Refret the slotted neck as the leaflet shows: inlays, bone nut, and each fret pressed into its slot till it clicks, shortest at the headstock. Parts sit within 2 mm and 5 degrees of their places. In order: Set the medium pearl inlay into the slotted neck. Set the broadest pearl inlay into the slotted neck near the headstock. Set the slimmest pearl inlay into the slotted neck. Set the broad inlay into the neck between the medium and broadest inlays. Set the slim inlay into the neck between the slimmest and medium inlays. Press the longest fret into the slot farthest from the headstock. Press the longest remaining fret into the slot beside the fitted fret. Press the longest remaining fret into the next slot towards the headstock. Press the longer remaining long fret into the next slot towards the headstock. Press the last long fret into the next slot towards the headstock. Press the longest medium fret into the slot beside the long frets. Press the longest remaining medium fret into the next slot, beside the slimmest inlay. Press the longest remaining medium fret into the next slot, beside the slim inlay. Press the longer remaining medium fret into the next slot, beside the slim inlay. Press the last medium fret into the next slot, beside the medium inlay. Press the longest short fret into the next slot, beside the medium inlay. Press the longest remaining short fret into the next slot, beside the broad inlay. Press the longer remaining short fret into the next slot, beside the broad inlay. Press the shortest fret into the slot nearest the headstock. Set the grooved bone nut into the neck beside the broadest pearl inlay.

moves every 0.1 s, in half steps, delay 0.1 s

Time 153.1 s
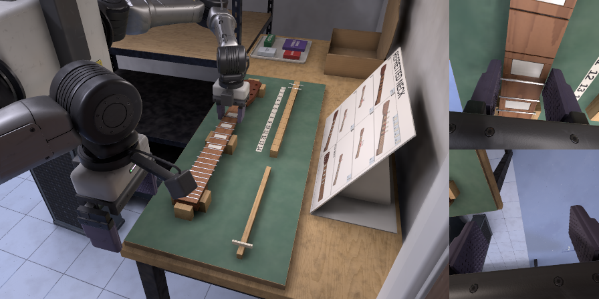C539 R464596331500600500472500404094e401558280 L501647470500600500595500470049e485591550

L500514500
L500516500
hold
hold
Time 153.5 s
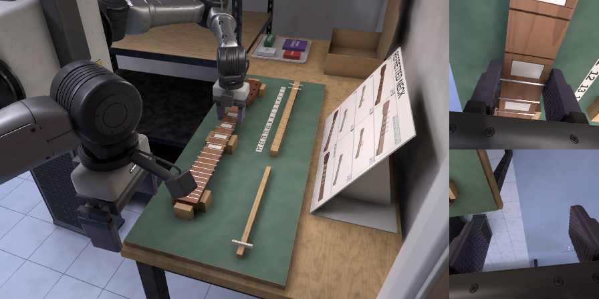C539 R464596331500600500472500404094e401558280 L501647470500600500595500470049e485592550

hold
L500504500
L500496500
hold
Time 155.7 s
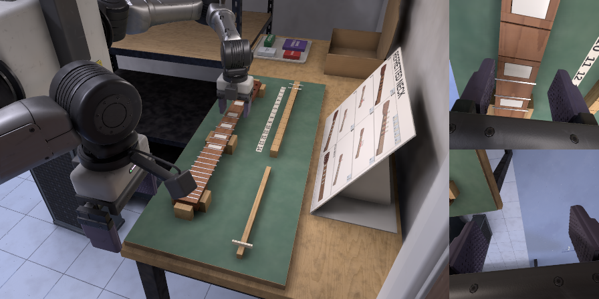C539 R464596331500600500472500404094e401558280 L507642476500600500595500470062e481588554

L577500574
L579500575
L580500573e489486510
L580500573
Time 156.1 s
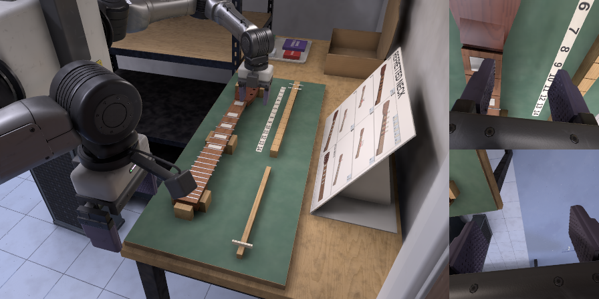C539 R464596331500600500472500404094e401558280 L524642491499600500595501470062e477585558

L579498575
L579500575
L580500573
L578502572
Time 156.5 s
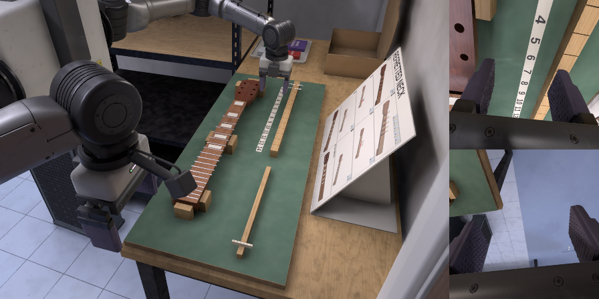C539 R464596331500600500472500404094e401558280 L540642507499600500595501470062e478585557

L576508571
L571520565
L550534546
L526540523
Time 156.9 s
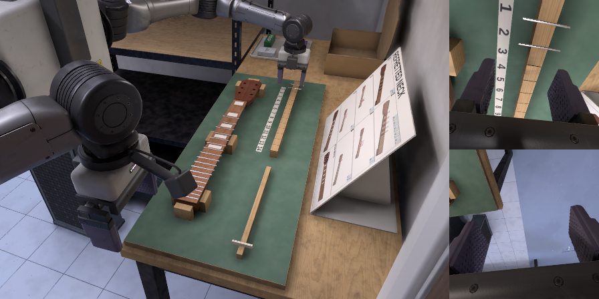C539 R464596331500600500472500404094e401558280 L555644521499600500595501470062e482587554

L508530507
hold
L501502498
hold
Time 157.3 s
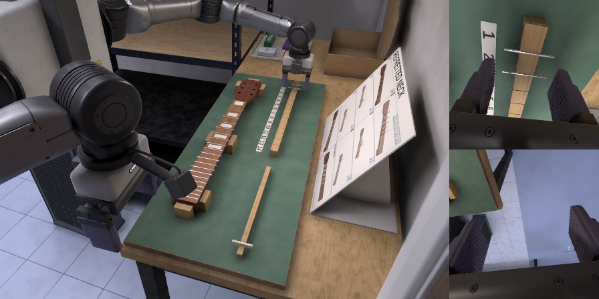C539 R464596331500600500472500404094e401558280 L557649523500600500595500470062e483588553

hold
hold
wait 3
L498510499
L498516499e504498498
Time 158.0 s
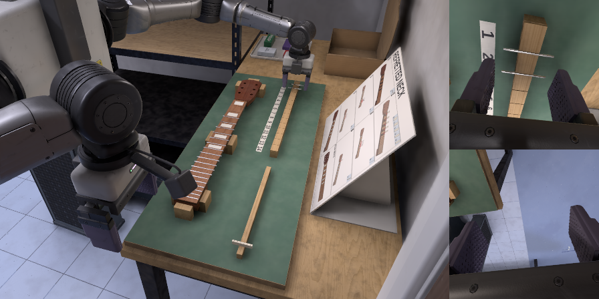C539 R464596331500600500472500404094e401558280 L557649523500600500595500470062e483588553

L500516500
L502508501
hold
L500500500
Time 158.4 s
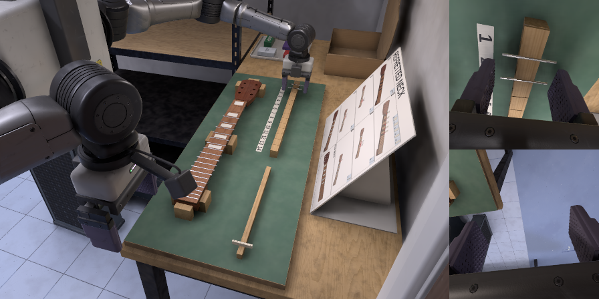C539 R464596331500600500472500404094e401558280 L557652523500600500595500470062e483588552

L500500500500500500476
hold
hold
hold
hold
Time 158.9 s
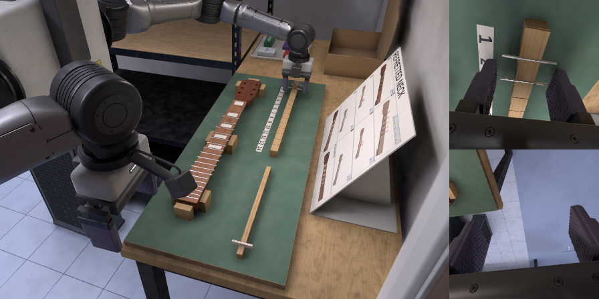C539 R464596331500600500472500404094e401558280 L557652523500600500595500470050e483588552

hold
hold
hold
L498476496
L489454491
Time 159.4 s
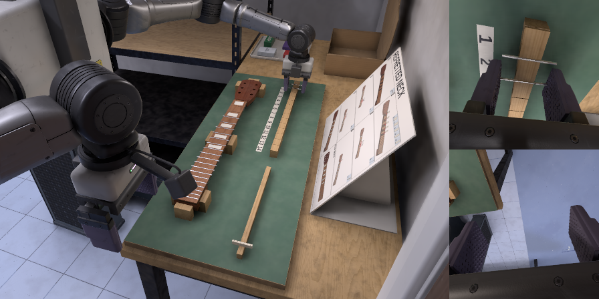C539 R464596331500600500472500404094e401558280 L557652523500600500595500470049e483588552

L468448472
L443460452
L424476436
L417490432
